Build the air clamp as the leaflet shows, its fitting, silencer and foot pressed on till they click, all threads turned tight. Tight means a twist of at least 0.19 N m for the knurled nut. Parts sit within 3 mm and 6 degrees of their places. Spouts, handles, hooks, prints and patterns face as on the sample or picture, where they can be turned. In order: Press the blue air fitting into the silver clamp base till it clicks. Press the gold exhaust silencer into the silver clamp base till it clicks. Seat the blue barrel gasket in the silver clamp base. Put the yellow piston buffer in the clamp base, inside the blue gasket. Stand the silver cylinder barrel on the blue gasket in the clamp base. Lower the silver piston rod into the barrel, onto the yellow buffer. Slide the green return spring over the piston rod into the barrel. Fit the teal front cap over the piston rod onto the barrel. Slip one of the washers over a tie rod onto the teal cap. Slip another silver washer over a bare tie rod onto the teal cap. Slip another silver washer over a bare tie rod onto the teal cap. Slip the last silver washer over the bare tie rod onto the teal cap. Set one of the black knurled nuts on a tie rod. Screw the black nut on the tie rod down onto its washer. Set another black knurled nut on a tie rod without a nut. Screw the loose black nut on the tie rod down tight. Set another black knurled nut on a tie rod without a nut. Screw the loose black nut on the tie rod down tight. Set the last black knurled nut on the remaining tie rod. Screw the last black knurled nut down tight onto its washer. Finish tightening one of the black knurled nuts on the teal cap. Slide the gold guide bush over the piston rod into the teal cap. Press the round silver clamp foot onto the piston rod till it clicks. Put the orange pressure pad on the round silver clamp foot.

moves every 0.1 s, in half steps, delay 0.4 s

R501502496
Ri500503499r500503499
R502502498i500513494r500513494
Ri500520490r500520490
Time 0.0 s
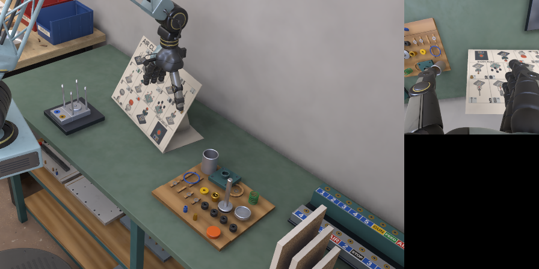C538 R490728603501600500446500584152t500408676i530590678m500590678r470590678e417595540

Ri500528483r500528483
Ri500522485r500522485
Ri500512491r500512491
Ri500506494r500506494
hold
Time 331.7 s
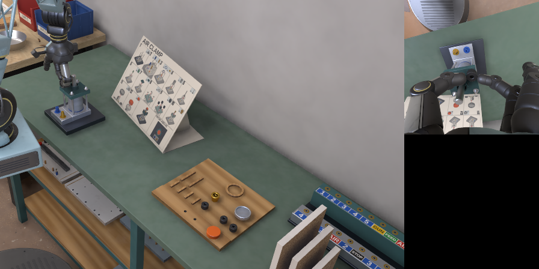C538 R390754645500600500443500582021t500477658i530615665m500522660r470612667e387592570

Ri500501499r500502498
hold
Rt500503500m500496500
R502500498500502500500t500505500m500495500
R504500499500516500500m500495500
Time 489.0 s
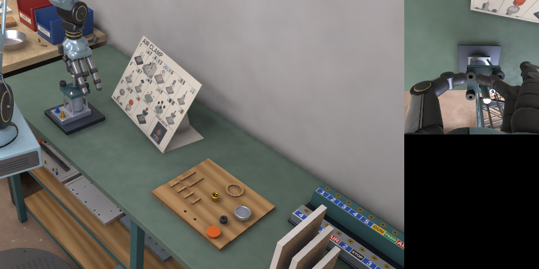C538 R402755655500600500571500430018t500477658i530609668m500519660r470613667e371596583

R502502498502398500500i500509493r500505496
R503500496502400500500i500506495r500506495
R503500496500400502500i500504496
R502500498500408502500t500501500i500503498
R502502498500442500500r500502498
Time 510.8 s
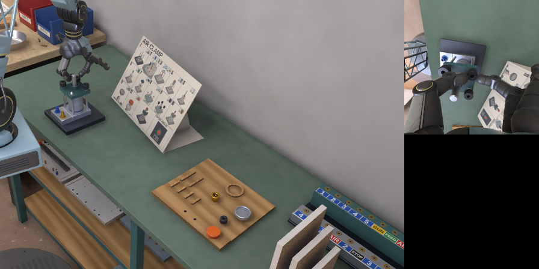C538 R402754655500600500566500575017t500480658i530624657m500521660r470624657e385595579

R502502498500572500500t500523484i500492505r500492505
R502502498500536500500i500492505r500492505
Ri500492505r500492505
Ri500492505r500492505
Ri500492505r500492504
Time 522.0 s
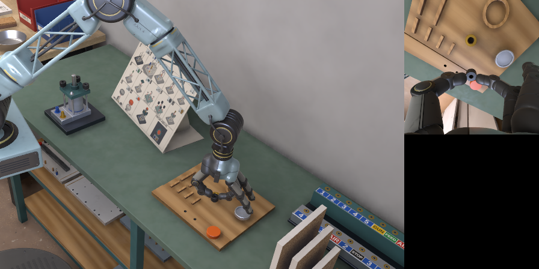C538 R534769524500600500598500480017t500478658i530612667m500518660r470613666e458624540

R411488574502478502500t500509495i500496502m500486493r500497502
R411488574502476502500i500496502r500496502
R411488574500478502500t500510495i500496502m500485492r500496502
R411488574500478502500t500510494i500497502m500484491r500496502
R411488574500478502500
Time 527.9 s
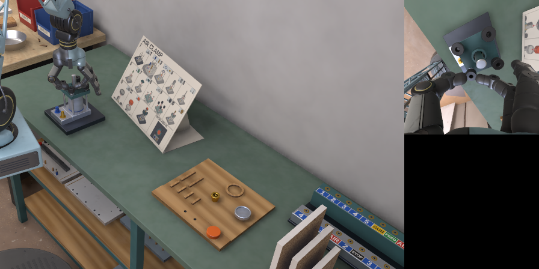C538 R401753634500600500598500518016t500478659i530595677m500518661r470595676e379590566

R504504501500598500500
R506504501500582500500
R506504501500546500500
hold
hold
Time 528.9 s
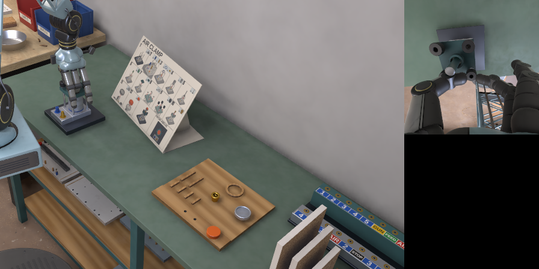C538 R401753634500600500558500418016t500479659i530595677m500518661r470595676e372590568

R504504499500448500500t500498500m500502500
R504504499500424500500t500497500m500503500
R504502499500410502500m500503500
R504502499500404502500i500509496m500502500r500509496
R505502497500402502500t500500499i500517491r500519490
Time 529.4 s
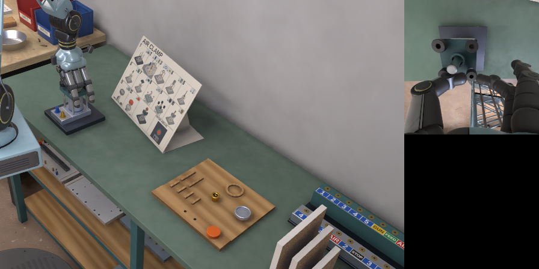C538 R401753634500600500569500428018t500478659i530595677m500519661r470595676e373590568

R503502496502402500500i500521487m500499500r500520489
R502502498502404500500t500501500i500519487r500515490
R502502498500404500500m500499499r500508493
R502502498500404502500i500509493r500505496
R503502496500404502500r500506495
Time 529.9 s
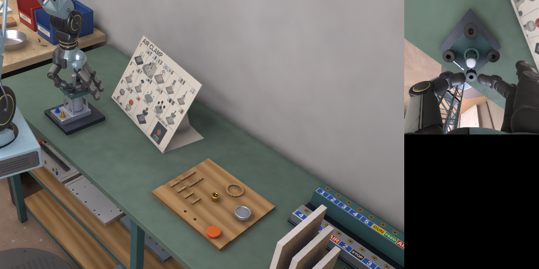C538 R401754634500600500600500500023t500476658i530606671m500522661r470608670e377590567

R505502497500420500500i500503497
R505502497500456500500r500505496
Rr500505496
Ri500504497r500505496
Rr500503497
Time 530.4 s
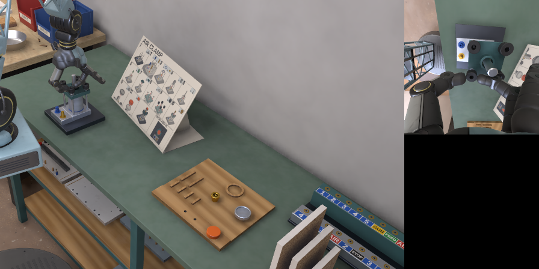C538 R401754634500600500566500575021t500476658i530622659m500521660r470618663e382590565

Ri500502498
Ri500501499
R502500498r500501499
R503500496
hold
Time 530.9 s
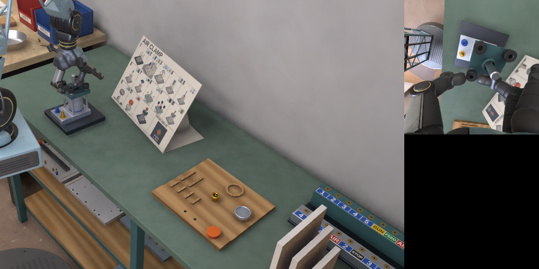C538 R401754634500600500557500582021t500476658i530624657m500521660r470623658e383590565

hold
hold
Rt500502499m500499500
R502502498500508500500t500505499m500495500
R502502498500532500500t500505500
R502502498500558500500t500499500m500499500
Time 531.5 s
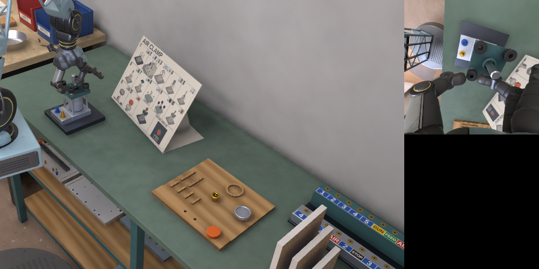C538 R401754634500600500557500582021t500476658i530625657m500521660r470624657e383590565

R503502496500578500500t500501499i500497502m500496498r500498502
R503502496500590502500t500501498i500495504m500496497r500495504
R503502496500596502500t500503499i500494505m500495498r500494505
R503502496500598500500t500503499m500494498r500495504
R503502496500598500500t500504499i500495504m500494498r500495504
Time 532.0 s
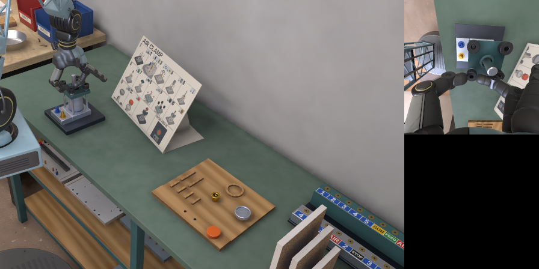C538 R401754634500600500578500563017t500479658i530625657m500519660r470624657e381590565

R503502496500596500500t500504498i500495504m500493497r500495504
R503502496500596500500t500505498i500495504m500492497r500495503
R503502496500596500500i500496503m500491496r500496503
R502502498500596500500t500506497i500497502m500490495r500497502
R502504498500580500500t500507497i500497502m500489495r500497502e466512538
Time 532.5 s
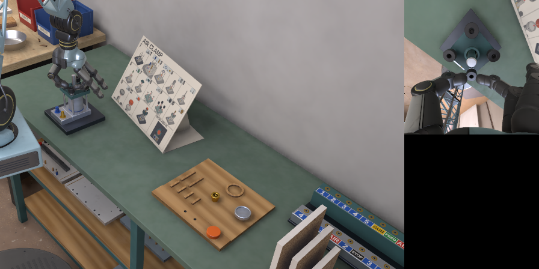C538 R401753634499600500599501483016t500479658i530617663m500519660r470617663e378590566

R504502499500544500500
Rt500508496i500497502m500488494r500497502
R505504497t500509495i500497502m500487493r500497502
Ri500496502m500486492r500497502
Rt500508496m500488494
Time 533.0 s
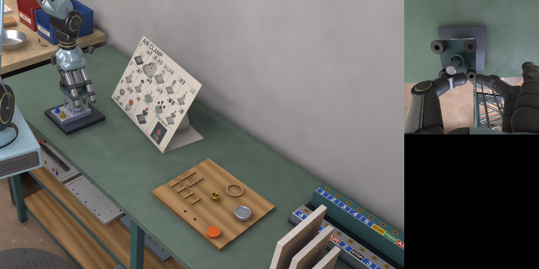C538 R401753634500600501559501419016t500479658i530612667m500518660r470611667e373590568

R505504497500498500500t500503499i500501500m500495498r500501500
R505504497500492500500t500499500i500503498m500501500r500502499
R505504497500470500500
R505504497500444500500t500499500m500502500
R504504499500422500500t500498500i500501500m500502500
R502502498500408500500t500498500m500502500
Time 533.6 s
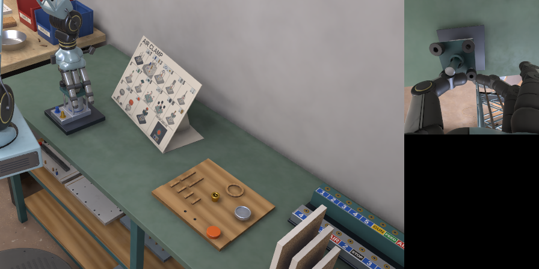C538 R401753634500600501558501418016t500479658i530609669m500518660r470609669e372590568

R502502498500404500500t500498500
R502502498500404500500t500499500i500505496r500506496
R502502498500404502500i500509493r500510493
R504502499500402502500i500511492r500511491
R505502497500402500500i500509493r500508493
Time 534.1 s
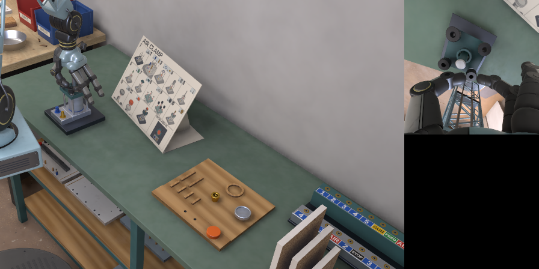C538 R401754634500600500594500465021t500477658i530611668m500521660r470610668e375590567

R505502497500404500500t500501500r500505496
R503500496500404500500i500503497r500503497
R502502498500418502500i500501499
R502502498500454502500i500501499r500505496
Ri500503497
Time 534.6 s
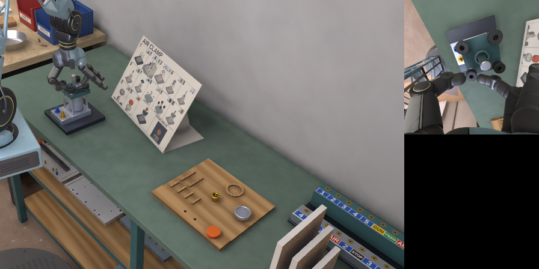C538 R401754633500600500588500548022t500476658i530623659m500521660r470619662e380590566

R504502499500498500500
Rr500505496
hold
R503500496t500501500i500502498m500498500r500502498
R503500496500502500500t500505500m500495500
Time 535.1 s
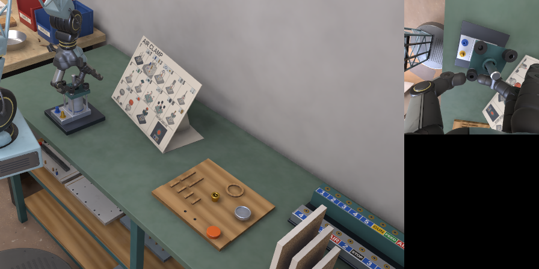C538 R401754634500600499557500582021t500477658i530623659m500521660r470621660e382590565

R503502496500506500500t500502500m500498500
R503502496500526502500t500502498i500502498m500495497r500498502
R503502496502552502500i500501499r500495504
R503502496502576500500t500503498i500500499m500494497
R503502496500590500500i500500499
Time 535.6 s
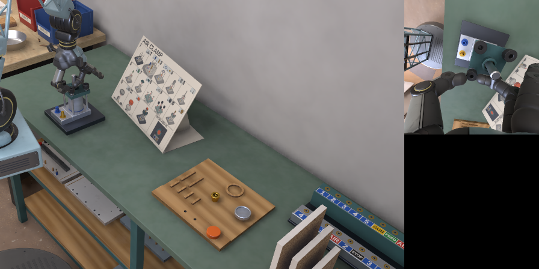C538 R401754634501600500557500582018t500479658i530621660m500520661r470625657e382590565

R502502498500596500500t500504499i500500499m500494498r500495504
R502502498500598500500i500502499m500493497r500495504
R502502498500596500500t500505498i500503498m500492497r500494504
R504502499500596500500i500503498m500491496r500496503
R504502499500596500500t500506497r500497502
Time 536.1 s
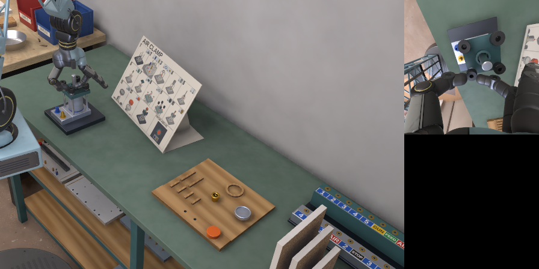C538 R401754633500600500593500538017t500479658i530616664m500519660r470620661e380590565

R504502499500596500500i500499501m500490496r500497502
R504502499500598500500t500507497i500499501m500489495r500497502
R504502499500586500500t500508496i500498501m500488494r500497502
R504504499500552500500
Rt500510495i500498501m500487493r500497502
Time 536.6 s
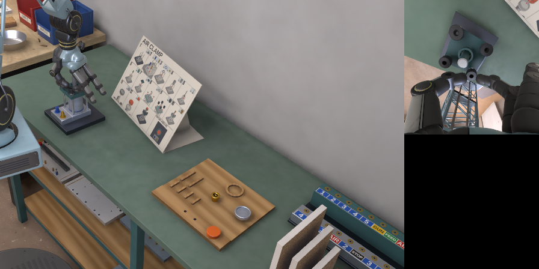C538 R401754633500600500589500455017t500479658i530618663m500519660r470613666e376590567

Ri500494504m500486493r500497502
Ri500492505m500485492r500496502
Rm500486493r500497502
Rt500504498i500501500m500493497r500500501
R506504499500494500500t500499500i500506496m500500501r500502499
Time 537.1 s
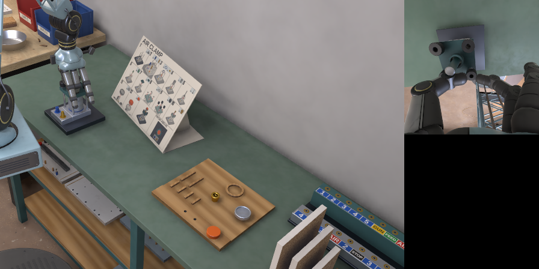C538 R401754633500600500557500418017t500479658i530615665m500519660r470609669e373590568

R506504499500474500500m500501500
R506504499500448500500t500499500r500501499
R504504499500426500500t500498500m500502500
R504502499500412500500t500498500m500502500
R503502496500404502500i500502499m500502500r500503498
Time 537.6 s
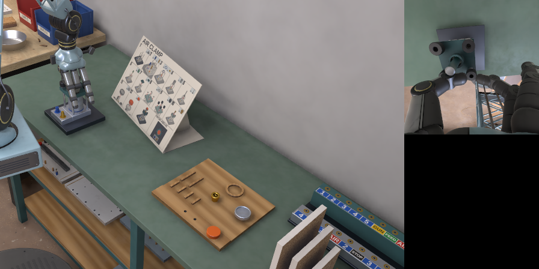C538 R401754634500600500559500419017t500478658i530612667m500519661r470607670e373590568

R503502496500404502500i500506496r500509493
R503502496500404502500i500507494r500512491
R502500498500404500500i500506495r500511491
R504502499500402500500i500504496r500508494
R504502499500404502500i500503497r500505496
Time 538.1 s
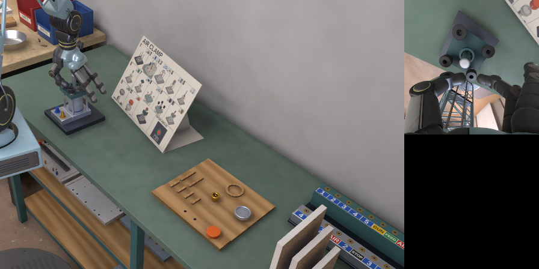C538 R401754634500600500597500478021t500476658i530616664m500521661r470610668e376590567

R504502499500404502500i500505496
R502500498502412502500r500501499
R503502496502444500500m500500499
Ri500504496
R502502498
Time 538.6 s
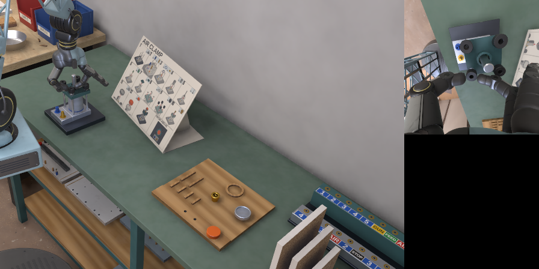C538 R401754634500600499581500559022t500476658i530619662m500522661r470624658e381590565

Rt500501500i500503497
Ri500503497
Rt500504500m500496500
R505502497500504502500t500505500m500495500
R503502496500522502500
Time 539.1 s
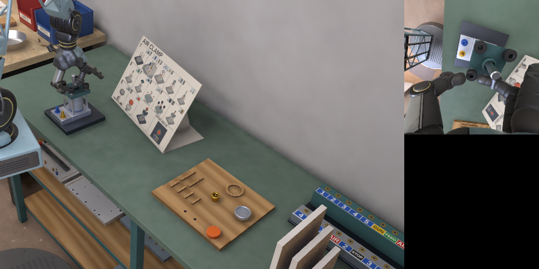C538 R401754634500600500557500582022t500476658i530621660m500521660r470624657e383590564

R503502496500548500500t500500499i500503497m500498499r500500501
R503502496500572500500t500501498i500502498m500496497r500497503
R503502496500588500500t500503498i500501499m500494497r500494505
R505502497500594500500i500501499r500496503e471510541
R503502496500596500500i500500499r500499501
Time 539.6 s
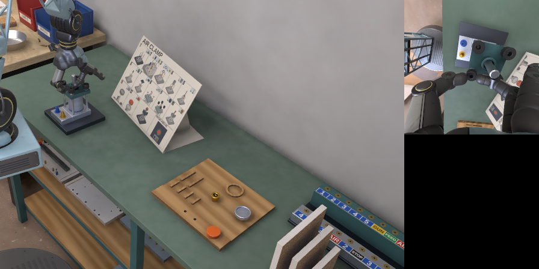C538 R401754634500600500565500576017t500479658i530621660m500519660r470624657e383590564

R502502498500596500500t500505498m500493497r500502498
R504502499500596500500i500501499m500492497r500502498
R504502499500596500500i500502498m500491496
R504502499500596500500t500506497r500496503
R504502499500598500500t500507496i500502498m500490495r500494504
